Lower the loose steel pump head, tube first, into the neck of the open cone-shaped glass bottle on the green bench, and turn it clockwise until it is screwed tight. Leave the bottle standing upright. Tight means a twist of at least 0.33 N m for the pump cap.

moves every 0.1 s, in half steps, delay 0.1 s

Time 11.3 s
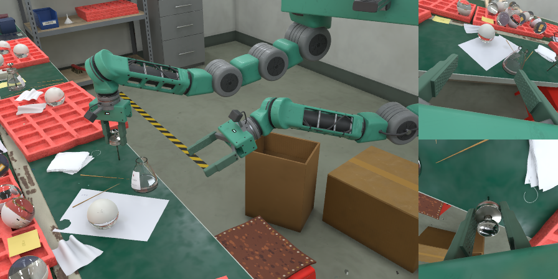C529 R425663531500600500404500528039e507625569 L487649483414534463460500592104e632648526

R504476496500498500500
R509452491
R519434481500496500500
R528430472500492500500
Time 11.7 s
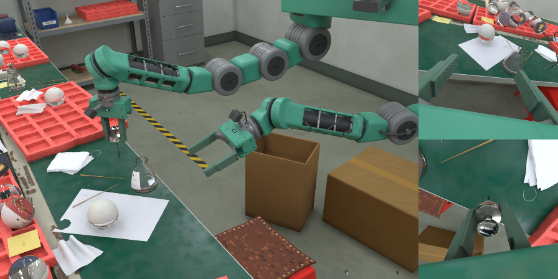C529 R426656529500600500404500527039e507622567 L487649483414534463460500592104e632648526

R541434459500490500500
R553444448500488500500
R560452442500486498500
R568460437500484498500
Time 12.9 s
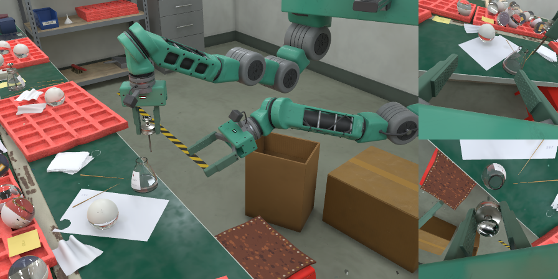C529 R456638500500600500400500501039e523611556 L487649483414534463460500592104e632648526

hold
hold
R502500494 B500501498
R505500488500498500500 B500501495
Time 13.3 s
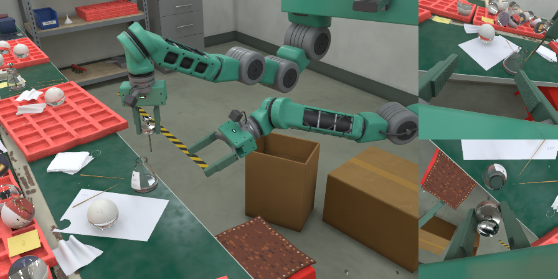C529 R456638500500600500400500501039e523611556 L487649483414534463461500592104e632648525

R509498477500496500500 B500500492
R512500469500496500500 B500500488
R515500461500494500500 B500500484
R519500455500492500500 B500500481
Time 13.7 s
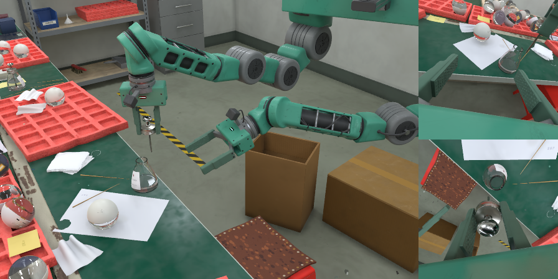C529 R456638500500600500400500502039e523610556 L484649488412534466464500593104e631648525

R523500448500490500500 B500500480
R522500446500492500500 B500500479
R522498444498492502500 B500500478
R521500449498492502500 B500500479
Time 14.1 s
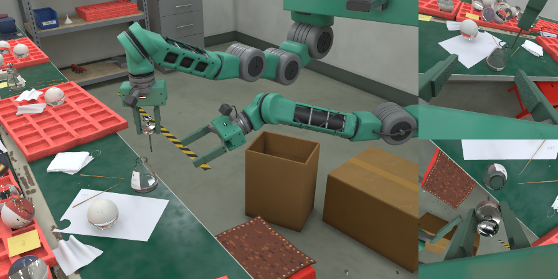C529 R456638500500600500400500502039e524609557 L480649497410534471470500595104e628648525

R519500453500492500500 B500500481
R519500457500492500500 B500500483
R514498463500494500500 B500500486
R510500473500496500500 B500500489
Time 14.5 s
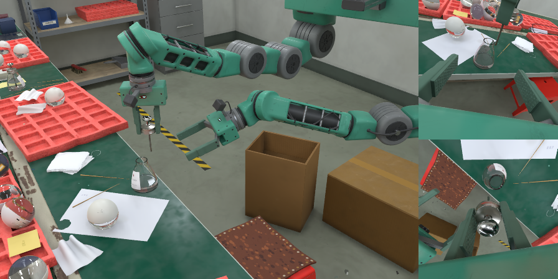C529 R456638500500600500400500501039e524606558 L476649505409534476474500597104e626648525

R507500484500498500500 B500500493
hold
hold
L496504496
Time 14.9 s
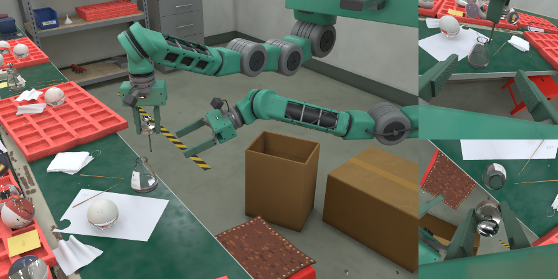C529 R456638500500600500400500502039e525605558 L475649507409534477476500597104e625648525

R498500498 L475522486
L450544473500498500500
R494498496 L427560463
R494498494498500502500 L419562459500496500500
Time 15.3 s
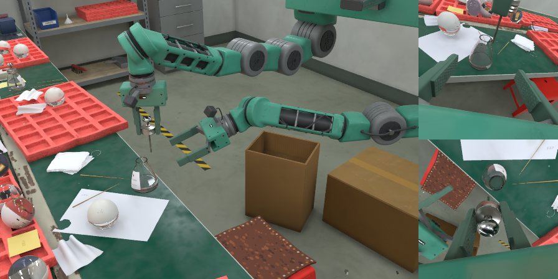C529 R455638500500600500400500502039e524605558 L467656502409534476475500597104e618647524

R494498494 L423560461
R494502494498500502500 L430550467500498500494
R496500494 L438540476
R496500494 L443530482500500500488
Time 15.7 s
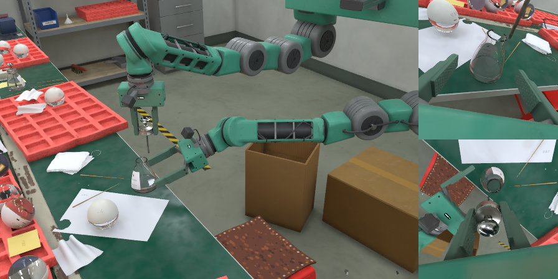C529 R454638499498600499400498502039e524604557 L452667495410535475473500596104e604639521

R496498496498500502500 L453524487
R496500498 L463516490
L482510497
L494504500
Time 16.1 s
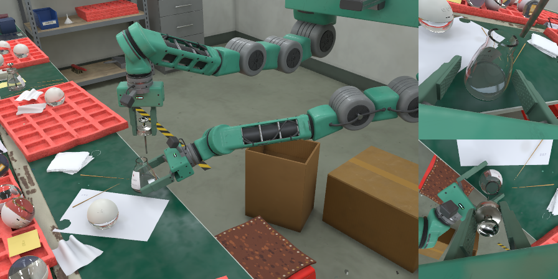C529 R453638498497600498400497502039e524604557 L445670493410534475473500596092e594631519

hold
hold
hold
hold
L500500500500500500463
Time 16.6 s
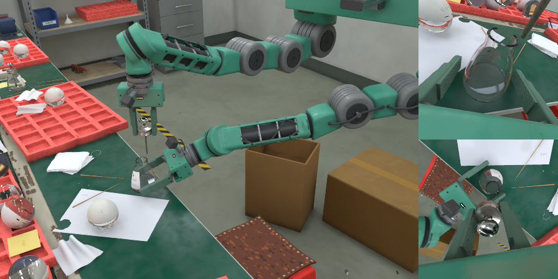C529 R453638498497600498400497502039e524604557 L445671493410535475473500596092e594630519

hold
hold
hold
hold
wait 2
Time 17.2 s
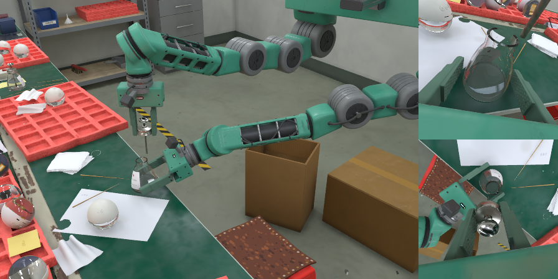C529 R453638498497600498400497502039e524604557 L445671493410535475473500596075e594630519

hold
L500500500
hold
hold
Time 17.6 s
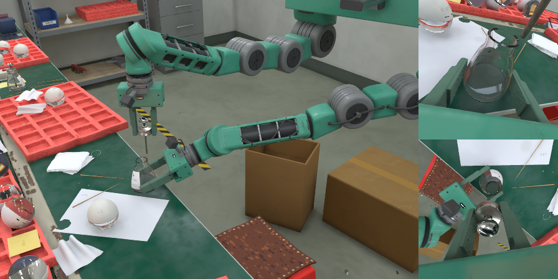C529 R453638498497600498400497502039e524604557 L445671493410535475473500596071e594630519

L504496504
L509492507
L515492513e520532507
L517494515
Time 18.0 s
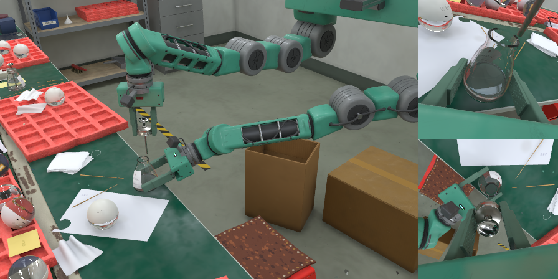C529 R454638498497600498400497502039e524604557 L446670494410535475473500596071e595632520

L515502513
L509504509
L502504504
hold
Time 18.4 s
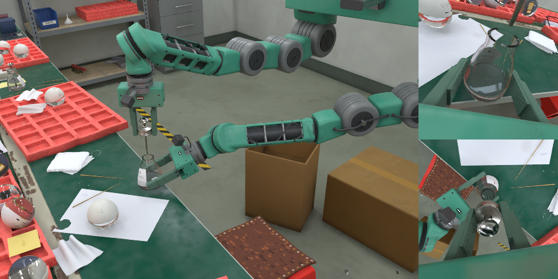C529 R454638498497600498400497502039e524604557 L449670497410535475473500596071e600638521

hold
hold
R500520498500504498500
R500542498502510496500
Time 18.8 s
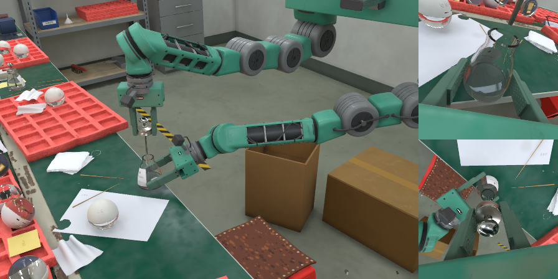C529 R453638498497600498400497502039e524604557 L449671497410535475473500596071e599638521

R500562500504514496500
R500562498502514498500
R500560498502516498500
R500550498500520498500
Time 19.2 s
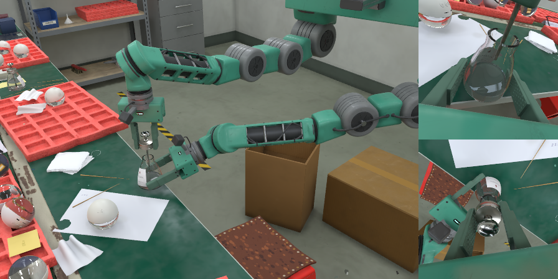C529 R454651498500600500401500513039e524610557 L449671497410535475473500596071e599638521

R498536500500524500500
R498524500500528500500
R500514500500534500500
R500508500500540500500
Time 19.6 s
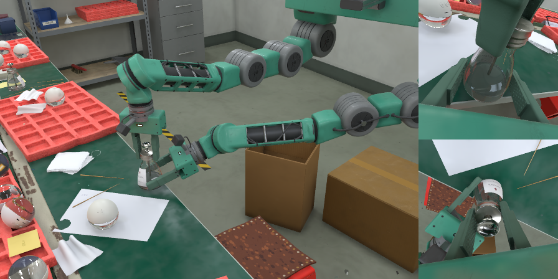C529 R453657498500600500405500532039e524614557 L449671497410535475473500596071e599638521

R500504500500540500500
R500500498500540500500
R500500500500540500500
R502500502500540500500
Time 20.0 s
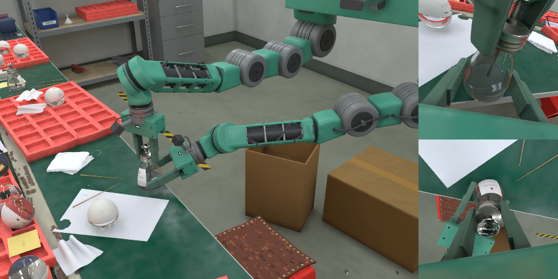C529 R453658498500600500418500557039e524613558 L449671497410535475473500596071e599638521

R500500502500538500500
R498502500500536500500
R498502500500530500500
R500504500500522500500
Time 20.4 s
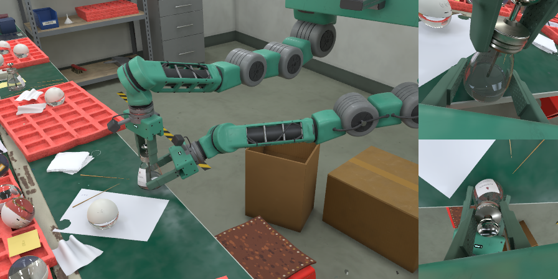C529 R453658498500600499435500576039e524613558 L449671497410535475473500596071e599638521

R500506500500512500500
hold
hold
hold
hold
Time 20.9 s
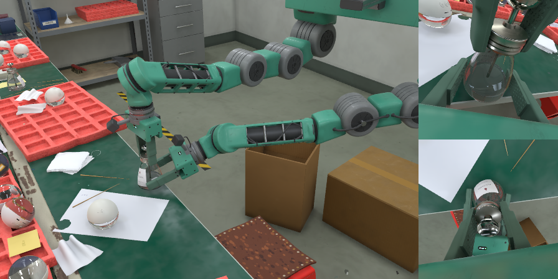C529 R453658498500600499439500579039e525613558 L449671497410535475473500596071e599638521

R500502500
R500506500500506500500
R500506500500530500500
R500502500500560500500e498498500
R500502500500588500500
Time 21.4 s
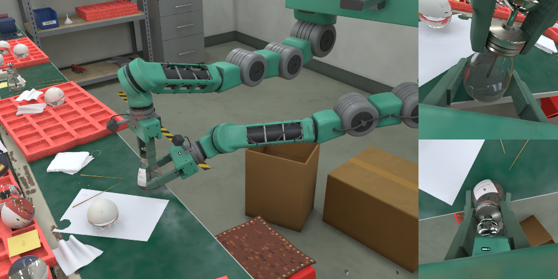C529 R453659498500600499450500586039e525613558 L448671497410535475473500596071e599638521

R500502500500602500500
R500502500500610500500
R500502500500612500500e500488500
R500502500500612500500e500496500
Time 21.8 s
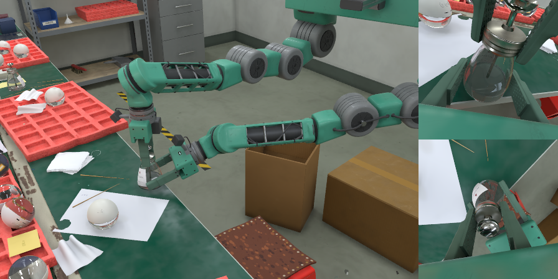C529 R453659498500600500528500596039e525610558 L448671497409534475473500596071e599638521

R500502500500612500500e498502498
R500502498500612500500e500500498
R500502498500612500500e498500498
R500502498500614500500
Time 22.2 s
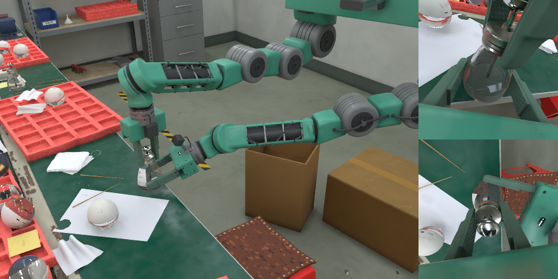C529 R453659498500600500587500550039e525610558 L448670497410535475473500596071e599638521

R500502500500612500500e500500500
R500502500500612500500e500504500 Le500496500
R500502500498612500500e500508500
R500502498500612500500e500500500
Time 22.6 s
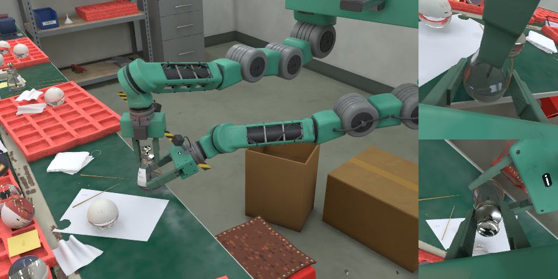C529 R453659498500600500599500483039e525610558 L448670497409535475473500596071e599638521

R500502498500612500500e498502498
R500502498500612500500
R500502500498614500500e500504500 Le500500500
R500502500498612500500e500504502
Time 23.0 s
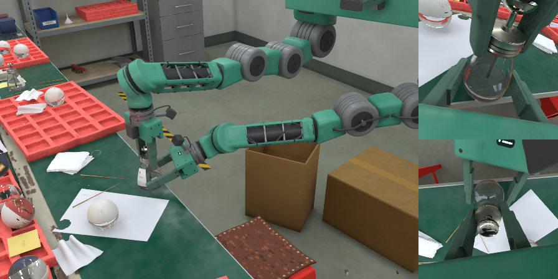C529 R453659498500600501551500414039e525609558 L448670497410534475473500596071e599637521

R500502500500612500500e500508500
R500502500500612500500
R500502500500612500500e500504500 Le500500500
R500502500500612500500
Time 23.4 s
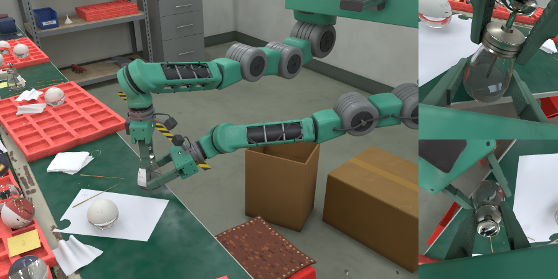C529 R453659498500600500475500403039e525609558 L448670497409534475473500596071e599637521

R500502500500612500500e500508500 Le500496500
R500502500500614500500
R500502500500610500500e500506500 Le500496500
R500502500500592500500
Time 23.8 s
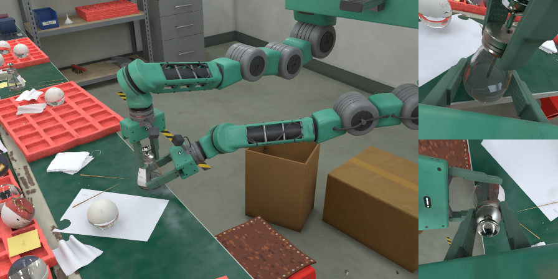C529 R453659498501600500415500448039e525609558 L448670497409534475473500596071e599637521

R500502500500570500500e500504500 Le500496500
R500502500500540500500
hold
hold
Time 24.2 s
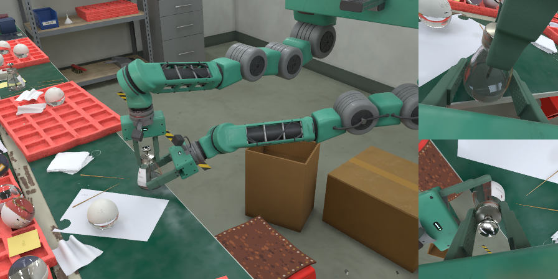C529 R453659498501600500402500478039e525609558 L448670497409534475473500596071e599636521

hold
R500502500500500500511
hold
hold
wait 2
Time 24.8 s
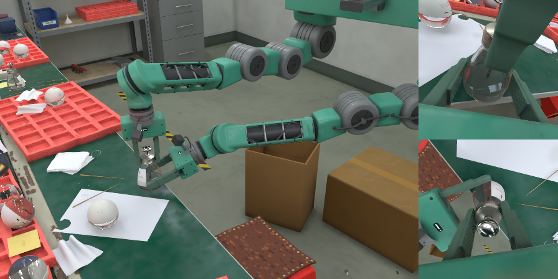C529 R453660498501600500402501479049e525609558 L448670497409534475473500596071e599636521

hold
R500498500500482500500
R500498500500452500500
R500498500500422500500
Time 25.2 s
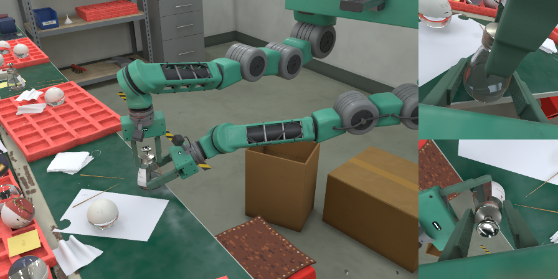C529 R453660498501600500406501465050e525610558 L448670497409534475473500596071e599636521

R500498500500400500500
R500500500500390500500
R500500500500386500500
R500500500500386500500
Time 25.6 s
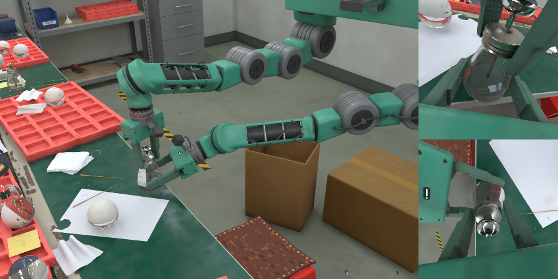C529 R453659498500600500453500412050e524612558 L448670497410534475473500596071e599636521

R500500500500384500500
R500500500500384500500
R502502500500384500500
R500500500500384500500
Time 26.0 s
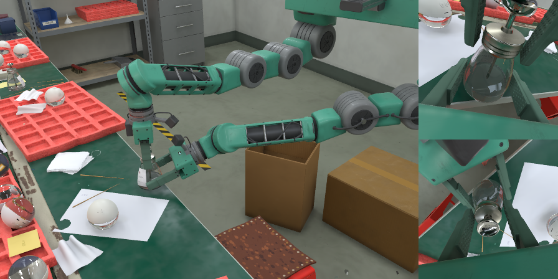C529 R453659498500600500532500405050e524615557 L448670497410534475473500596071e599636521

R500500500500386500500
R500498500500384500500
R500500500500386500500
R500502500500384500500
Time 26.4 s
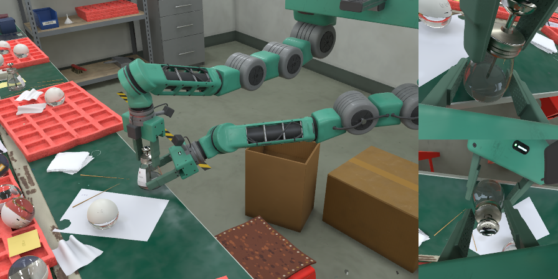C529 R453659498500600500590500457050e524617557 L448670497409534475473500596071e599636521

R500500500500386500500
R500500500500384500500
R500500500500386500500
R500502500500384500500
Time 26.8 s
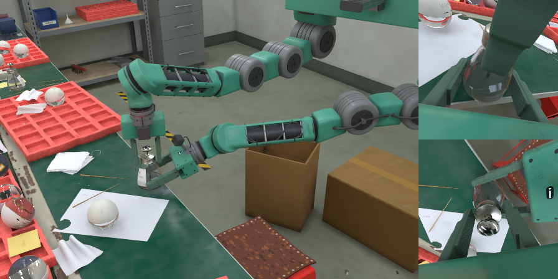C529 R453659498500600500594500534050e524617557 L448670497409534475473500596071e599636521

R500500500500384500500
R500500500500386500500
R500500500500384500500
R500502500500384500500
